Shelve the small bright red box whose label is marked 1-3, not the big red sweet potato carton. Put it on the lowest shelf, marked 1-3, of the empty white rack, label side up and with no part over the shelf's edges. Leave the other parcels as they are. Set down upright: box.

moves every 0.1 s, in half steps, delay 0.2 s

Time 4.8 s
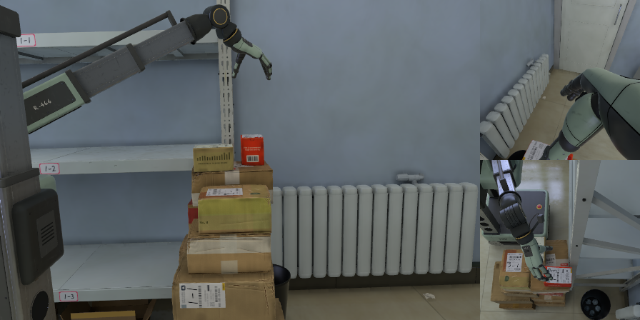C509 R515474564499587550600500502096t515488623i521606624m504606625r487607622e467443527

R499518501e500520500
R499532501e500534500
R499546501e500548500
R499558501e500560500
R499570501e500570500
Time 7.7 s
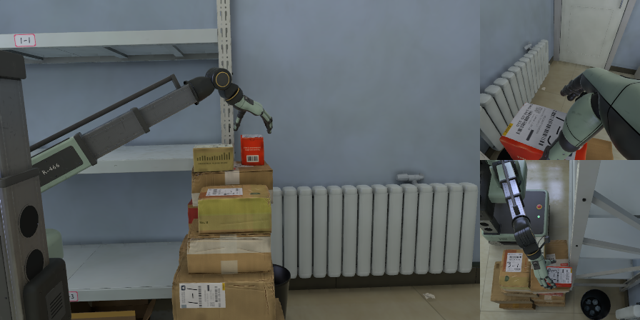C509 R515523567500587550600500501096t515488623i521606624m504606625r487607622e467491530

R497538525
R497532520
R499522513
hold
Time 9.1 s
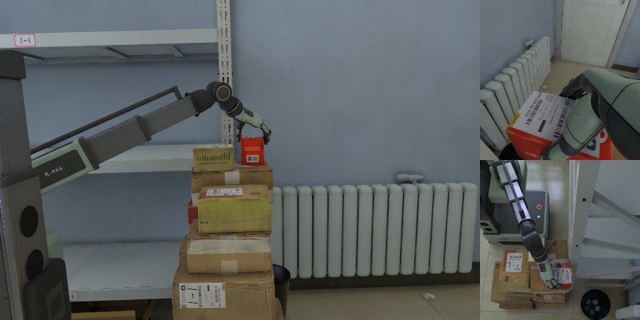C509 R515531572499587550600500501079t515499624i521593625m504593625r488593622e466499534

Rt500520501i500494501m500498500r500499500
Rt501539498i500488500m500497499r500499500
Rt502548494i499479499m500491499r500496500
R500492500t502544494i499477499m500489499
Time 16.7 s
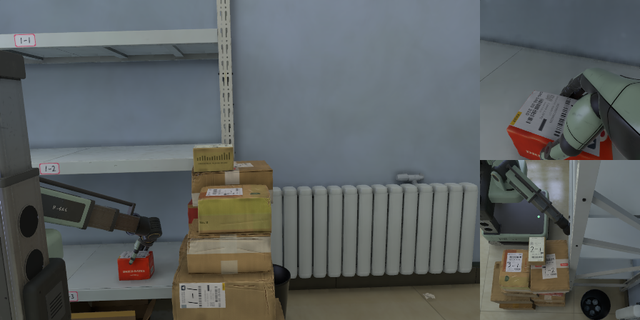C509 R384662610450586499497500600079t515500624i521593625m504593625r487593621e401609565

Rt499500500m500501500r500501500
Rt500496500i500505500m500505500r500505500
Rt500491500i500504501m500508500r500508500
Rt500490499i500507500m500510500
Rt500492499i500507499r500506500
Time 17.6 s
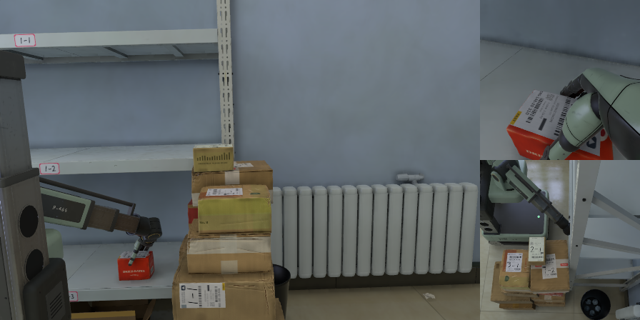C509 R384662610450586499497500600096t515487623i521604625m504606625r487607621e401609565

R509448503
R506426506
R500408506
R497392503
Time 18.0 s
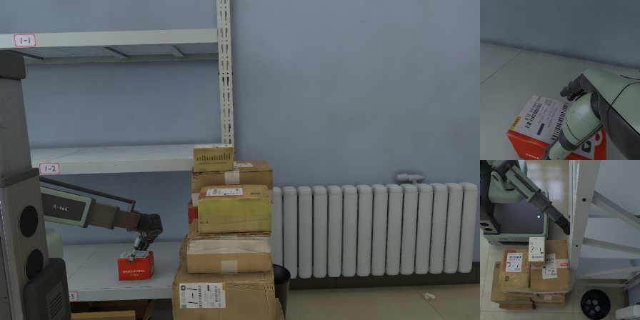C509 R385655610450586499497500600096t515488623i521604625m504606625r487607621e401603565

R506398489
R525420469500500500500
R543456450
R556490440
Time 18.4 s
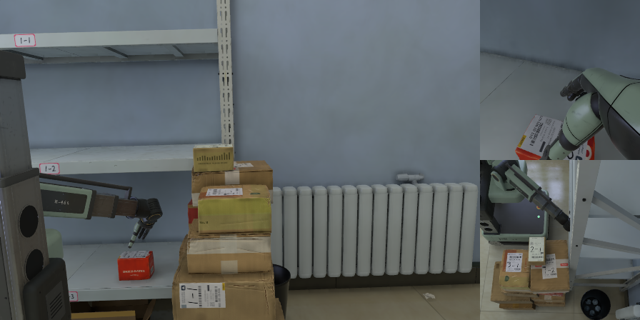C509 R386639609450587499497500600096t515488623i521604625m504606625r487607621e401590563

R555508439
R550514440
R538510453
R524506470
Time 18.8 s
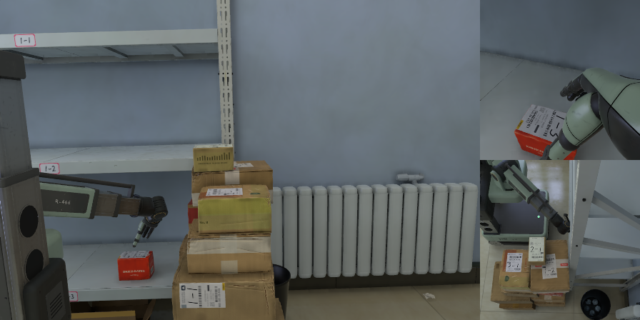C509 R395638599450586499498499600096t515488623i521604625m504606625r487607621e408589555

R510502487
hold
hold
hold
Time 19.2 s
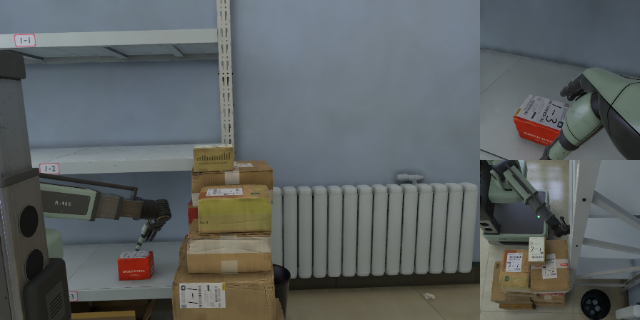C509 R397639596450586499498500600096t515488623i521604625m504606625r487607621e410590551

hold
hold
R500498500
hold
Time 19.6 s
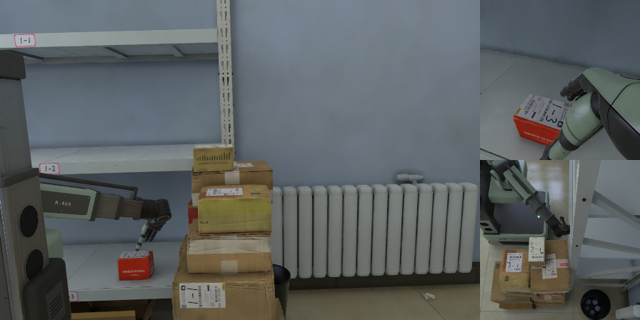C509 R397639596450586499497500600096t515488623i521604625m504606625r487607621e410590552

R501500499
hold
hold
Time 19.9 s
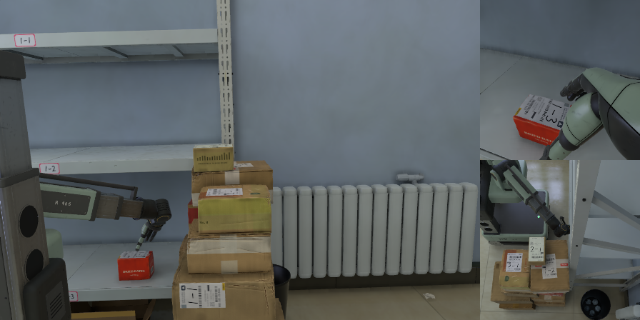C509 R398639595450586499497500600096t515488623i521604625m504606625r487607621e410589551

hold
hold
hold
hold
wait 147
done
